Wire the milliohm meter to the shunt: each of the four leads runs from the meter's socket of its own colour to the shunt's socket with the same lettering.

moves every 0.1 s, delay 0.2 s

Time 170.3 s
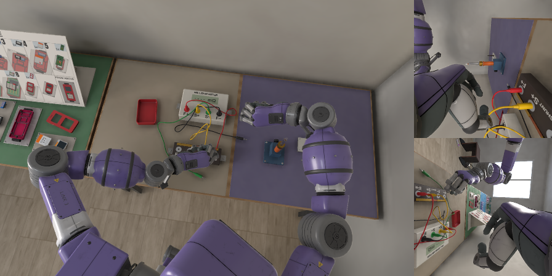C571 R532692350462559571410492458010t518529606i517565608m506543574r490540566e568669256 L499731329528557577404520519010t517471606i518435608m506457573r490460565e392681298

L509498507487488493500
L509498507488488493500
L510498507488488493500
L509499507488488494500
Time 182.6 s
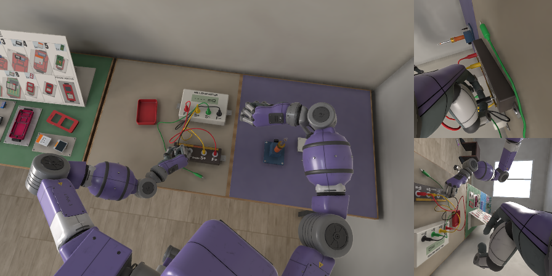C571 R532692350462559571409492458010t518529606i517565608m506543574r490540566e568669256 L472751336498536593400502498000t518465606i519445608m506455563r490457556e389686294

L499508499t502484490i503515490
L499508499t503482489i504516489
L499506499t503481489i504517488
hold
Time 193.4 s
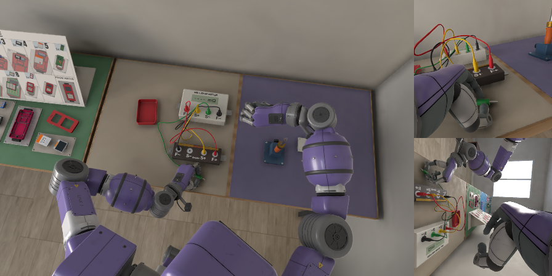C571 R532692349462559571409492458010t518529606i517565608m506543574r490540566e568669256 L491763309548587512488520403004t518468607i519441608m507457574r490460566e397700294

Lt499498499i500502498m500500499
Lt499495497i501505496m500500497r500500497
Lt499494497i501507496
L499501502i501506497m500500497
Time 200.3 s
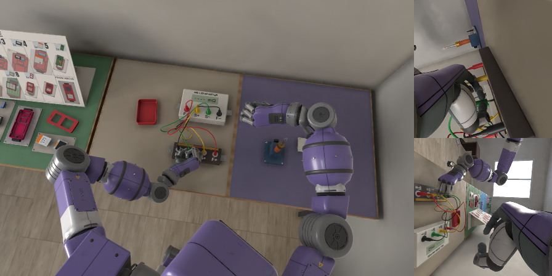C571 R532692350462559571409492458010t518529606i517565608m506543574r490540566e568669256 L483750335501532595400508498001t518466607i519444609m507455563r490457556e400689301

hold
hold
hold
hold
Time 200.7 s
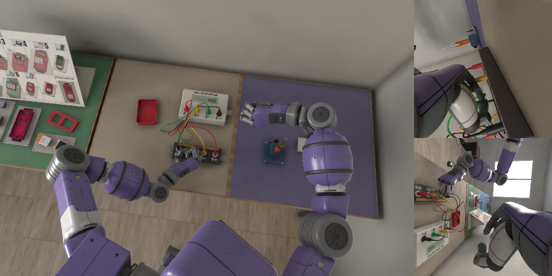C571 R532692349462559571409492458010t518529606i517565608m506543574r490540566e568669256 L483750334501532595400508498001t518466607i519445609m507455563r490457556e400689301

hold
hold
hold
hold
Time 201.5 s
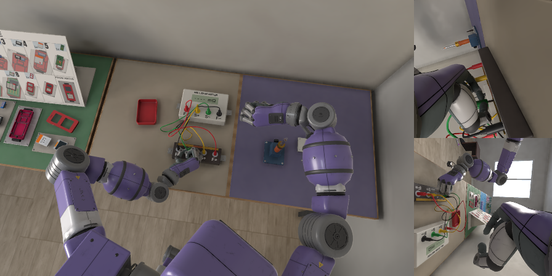C571 R532692350462559571409492458010t518529606i517565608m506543574r490540566e568669256 L483751334501532595400508498001t519466607i519445608m507455563r490457556e400689301

hold
Lt502483490
Lt502484491i504515490m500500499
Lt501489494i502511493
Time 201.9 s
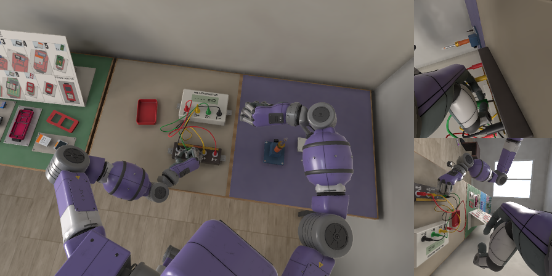C571 R532692350462559571409492458010t518529606i517565608m506543574r490540566e568669256 L483751334501532595400508498001t519466607i519445608m507455563r490457556e400689301

Lt501492496i502509495
Li501509494
Lt500490495i498510494
Lt500491495i500509494
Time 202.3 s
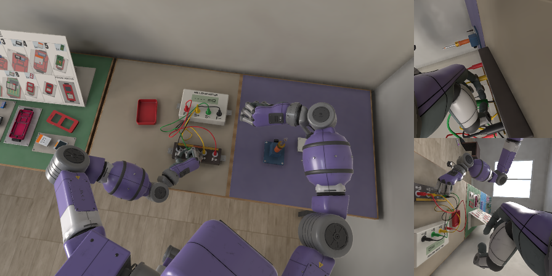C571 R532692349462559571409492458010t518529606i517565608m506543574r490540566e568669256 L483751334501532595400508498001t518466607i522445609m507455562r490457556e400689301

L500497500498500501500i502509495
L500496500496500502500
L500495500492500504500
L500496499489500506500
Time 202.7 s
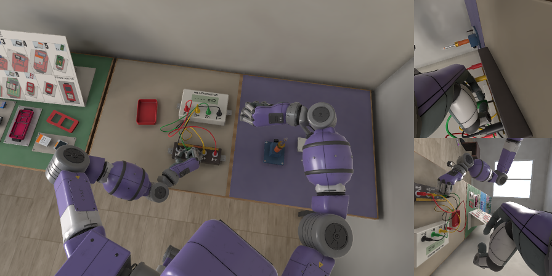C571 R532692350462559571409492458010t518529606i517565608m506543574r490540566e568669256 L483750334501534594400507498002t518466607i519445609m507455562r490457556e400689301

L500497498489501506500
L499499498491501505500e499486503
hold
hold
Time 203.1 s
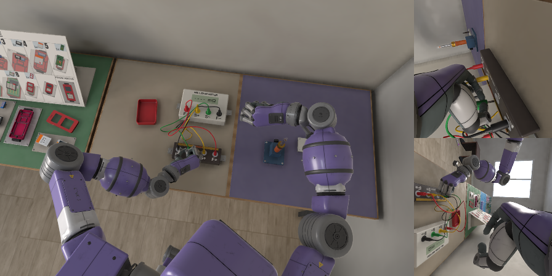C571 R533692350462559571409492458010t518529606i517565608m506543574r490540566e568669256 L483749334498546589400499498002t518466607i519445609m507455562r490457556e398684301

L500500500
L501500500500499499500
L501500499500499497500
L501501499
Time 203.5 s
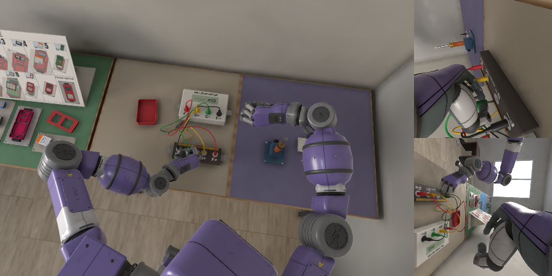C571 R532692350462559571409492458010t518529606i517565608m506543574r490540566e568669256 L483749334498550587400497499002t518466607i519445609m507455562r490457556e398682302

L501501500
L500503500
L500504500
L500504500
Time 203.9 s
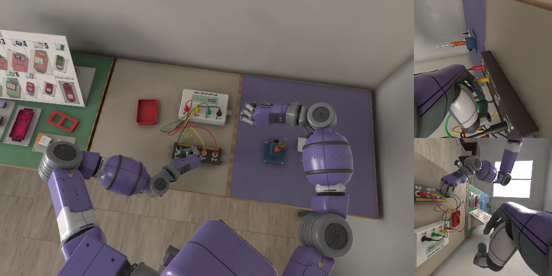C571 R532692350462559571409492458010t518529606i517565608m506543574r490540566e568669256 L483750333498550587400500498002t518466607i519445609m507455562r490457556e398682302

L500504501
L500504502
L500504502
hold
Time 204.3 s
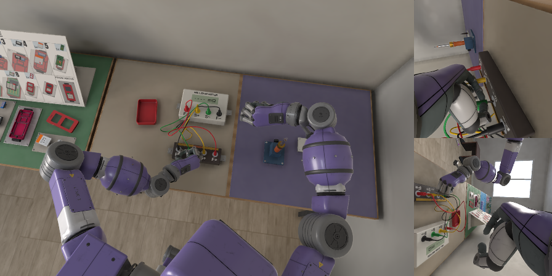C571 R532692350462559571409492458010t518529606i517565608m506543574r490540566e568669256 L483751333498550587400500498001t518466607i519445609m507455562r490457556e399683302

Lt502490495i502510493
Lt502488494i502512492
Lt503487494i501514491
Lt503485492i499515490
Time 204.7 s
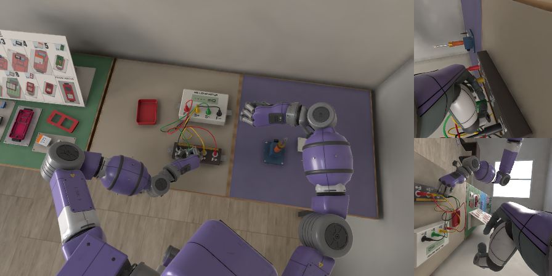C571 R532692349462559571409492458010t518529606i517565608m506543574r490540566e568669256 L483752334498550587400500498001t517466607i521445609m507455562r490457556e399684302

Lt503489495i501511493
Lt502490495i502509495
hold
Lt502488494i500511493
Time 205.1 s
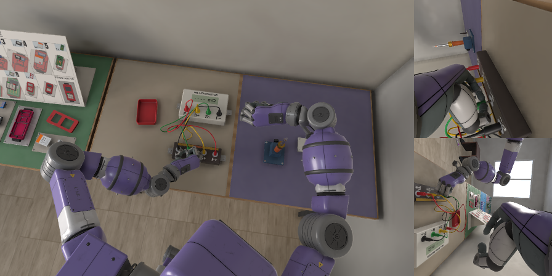C571 R532692350462559571409492458010t518529606i517565608m506543574r490540566e568669256 L483752334498550587400500498002t518466608i519445609m507455562r490457556e399684302

Lt502491495i500509494
hold
hold
L500503500
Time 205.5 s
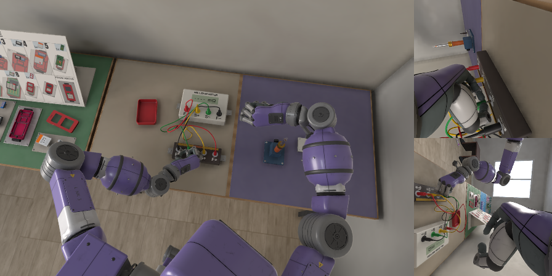C571 R532692350462559571409492458010t518529606i517565608m506543574r490540566e568669256 L483752334498550587400500498002t518466608i518445609m507455562r490457556e399684302

L499506500t502489494
L499508499t502488494i502510494
L499507499t502486492i503512492
Lt502484491i503514490
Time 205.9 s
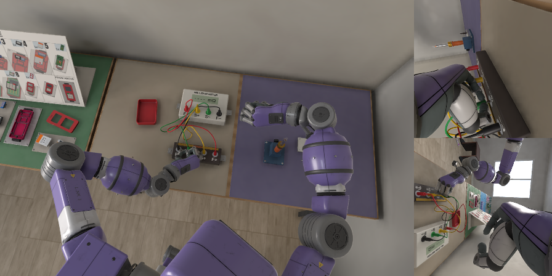C571 R532692349462559571409492458010t518529606i517565608m506543574r490540566e568669256 L483753334498549587400500498002t518467607i519445609m507455562r490457556e399685302

Lt503482490i504516489
L499502499t503481489i504517488
Lt503479487i504519486
hold
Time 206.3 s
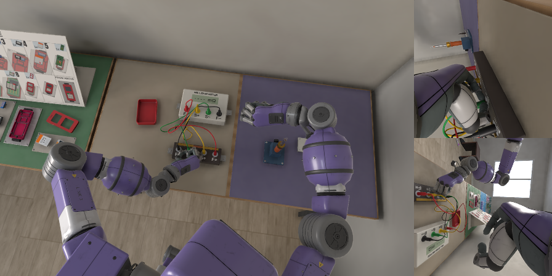C571 R533692350462559571409492458010t518529606i517565608m506543574r490540566e568669256 L483755334498549587400500498001t518466607i519445609m507455562r490457556e399685302

hold
L499503499t501489494i502511494
Lt500501500i499500500
Li499499500
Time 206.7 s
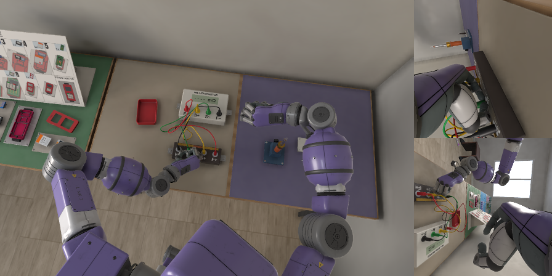C571 R533692350462559571409492458010t518529606i517565608m506543574r490540566e568669256 L483755334498549587400500498001t519466608i519445609m507455562r490457556e399685302

Lt501502500i500498500
L499501500t501503501i500498500
L499499500t501505501i500497499
L499492501t501508502i499491499m500501504r500502504
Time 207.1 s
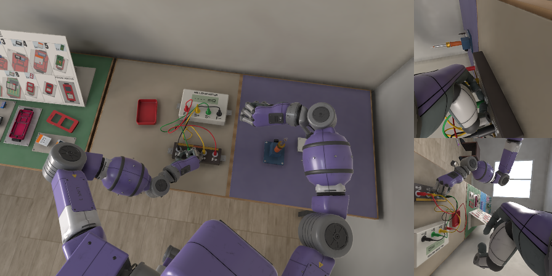C571 R532692349462559571409492458010t518529606i517565608m506543574r490540566e568669256 L483755334498550587400500498003t518467607i519443609m507455562r490457556e399685302

L500485503t500507500i499493499m500501506r500503506
L500480504t499501499i499496500r500502507
L499482503t499496498m499500506r500501506
L499488502i500501500m499500506r500500504
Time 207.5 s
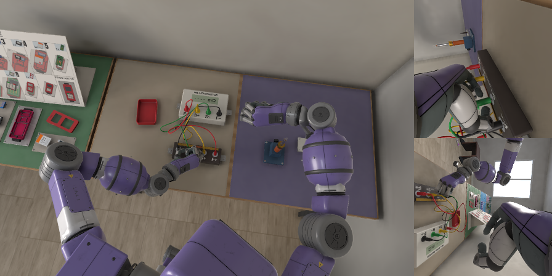C571 R532692350462559571409492458010t518529606i517565608m506543574r490540566e568669256 L482751334498550587400500498014t518474608i518436608m507456567r490459560e398684301

Lm500501505r500500503
hold
Lm500500502
Lt500499500i501503499
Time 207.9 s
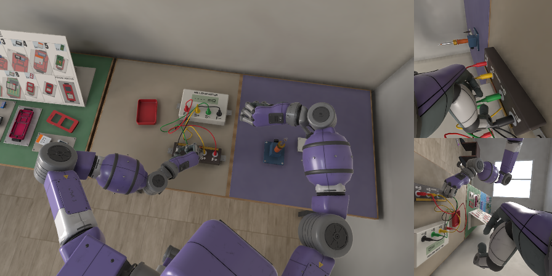C571 R532692350462559571409492458010t518529606i517565608m506543574r490540566e568669256 L482747335498550587400500498008t518470606i518436608m506457573r490460566e396681301

Lt500496500i501506499
hold
Lt500496500i500505500
Li500505500
Lt500498500
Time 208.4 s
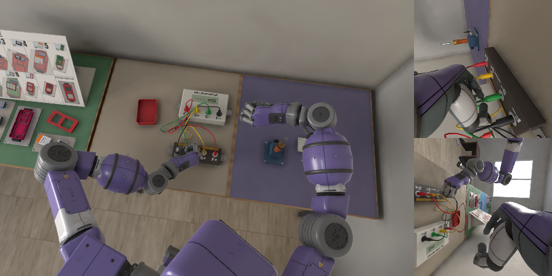C571 R532692350462559571409492458010t518529606i517565608m506543574r490540566e568669256 L482747335498550587400500498002t518466606i519441607m506456574r490459566e396681301

Lt500498500i501505500
Lt500497500i500501500
Lt500497500
Lt501497498i501505498m500500499r500500499
Lt501492495i502510495m500500497r500500497
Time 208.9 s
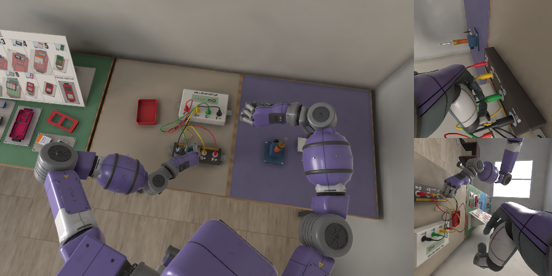C571 R533692350462559571409492458010t518529606i517565608m506543574r490540566e568669256 L482747335498550587400500498000t518464607i519445608m506456574r490459566e396681301

Lt502488493i503514492
L500501500t501488493m500500497r500500497
L499503499m500500497r500500497
L499505499m500500497
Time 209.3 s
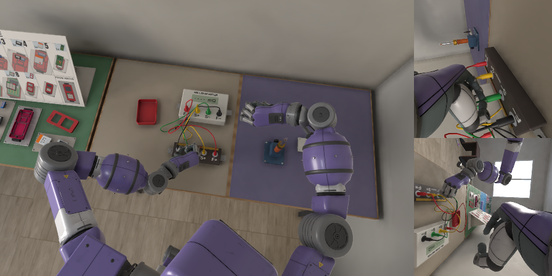C571 R533692350462559571409492458010t518529606i517565608m506543574r490540566e568669256 L482747335498550587400500498000t518462606i519447608m506456572r490459563e396681301

L499507499m500500497r500500497
L498509499m500500497r500499497e503501502
L498511498
L497513498m500500497r500499497
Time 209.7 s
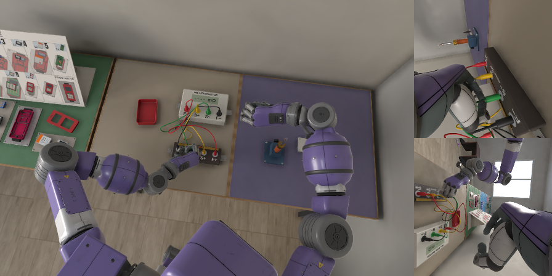C571 R532692349462559571409492458010t518529606i517565608m506543574r490540566e568669256 L482747335498549587400500498000t517462606i519447608m506456568r490459560e396681301

L497513497
L496514496m500500497r500499498
hold
hold
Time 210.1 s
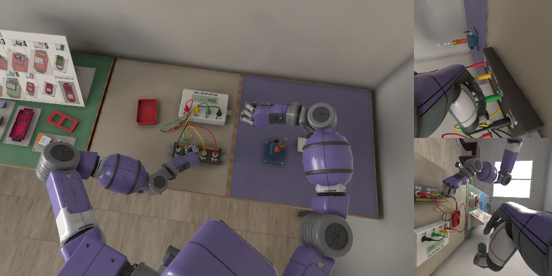C571 R533692349462559572409492458010t518529606i517565608m506543574r490540566e568669256 L482748335499548588400501498000t516462606i519447607m506456565r490458556e397682301

Lm500499499r500499500
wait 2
L497509498t502491495i502510494m500500501r500500501
L499504499t501500498i500499498m500500502r500502504
L499503499t501509501i499487500m500501506r500501506
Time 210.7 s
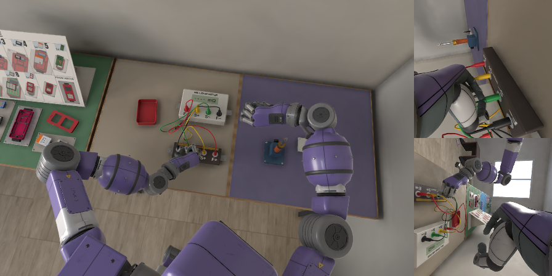C571 R533692349462559571409492458010t518529606i517565608m506543574r490540566e568670256 L482748335499549587400501498000t516462606i519447607m506455563r490457556e397682301

Lt500512501i498484500m500503509r500503507
L499500495t500513502i498483501m500501505r500502507
L500495493t500508502i499492501m500500506
L500491489t500504500i499498500
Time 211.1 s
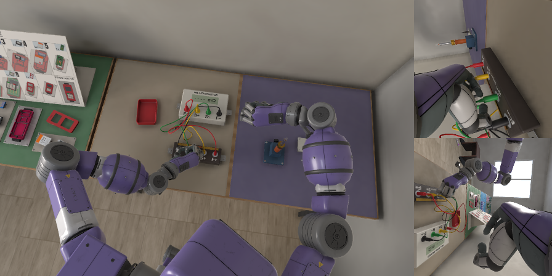C571 R532692350462559571409492458010t518529606i517565608m506543574r490540566e568669256 L482749335498550587400500498010t517471606i518434607m506457570r490459563e397682301

L501485486i500501500
L501475488t500500499
L500467493e491484497
L500462497e490481496
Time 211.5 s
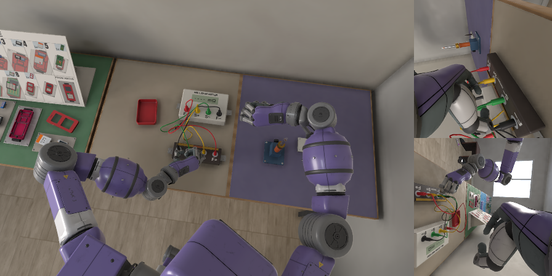C571 R533692350462559571409492458010t518529606i517565608m506543574r490540566e568669256 L482742329498550587400500498018t517476606i517429607m506457574r490460566e394680300

L500461499e489481495
L500469500
L500479500
L500489500
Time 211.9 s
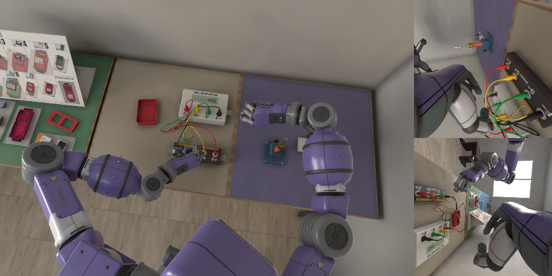C571 R533692350462559571409492458010t518529606i517565608m506543574r490540566e568669256 L482728328498550587400500498018t517476606i517429607m506457574r490460566e391674299

hold
hold
hold
hold
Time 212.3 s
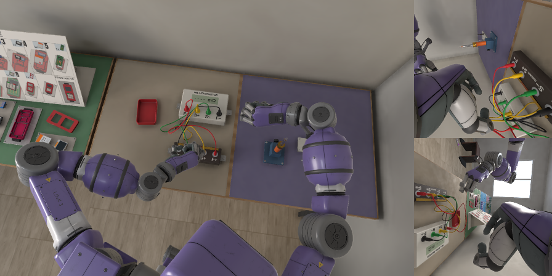C571 R532692350462559571409492458010t518529606i517565608m506543574r490540566e568669256 L482724328498550587400500498018t517476606i517429607m506457574r490460566e390672298

hold
hold
hold
hold
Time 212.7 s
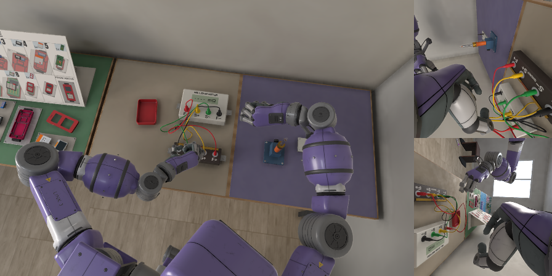C571 R532692350462559571409492458010t518529606i517565608m506543574r490540566e568669256 L482724329498550587400500498018t517476606i517429607m506457574r490460566e390672298

hold
hold
hold
hold
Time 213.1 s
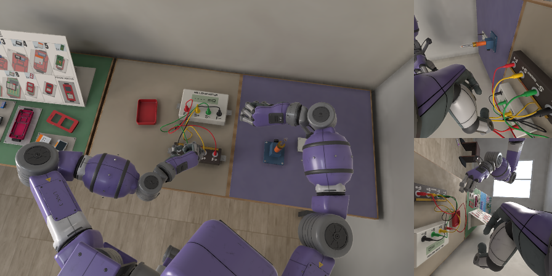C571 R532692350462559571409492458010t518529606i517565608m506543574r490540566e568669256 L482724329498550587400500498018t517476606i517429607m506457574r490460566e390672298

done
